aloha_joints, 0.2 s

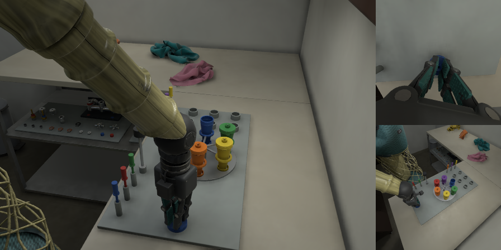R joints 143 50 -4 112 -67 -38 -8, 594 -530 42, 0 0 -100, 53 -85 0, 11. Torso joints 654. Camera 392 -1030 627, 36 77 -53, 91 -42 0
[2.488, 0.865, -0.067, 1.954, -1.178, -0.662, -0.146, 0.10, 0.654]

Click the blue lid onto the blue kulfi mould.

[2.514, 0.859, -0.073, 1.962, -1.166, -0.675, -0.150, 0.00, 0.654]
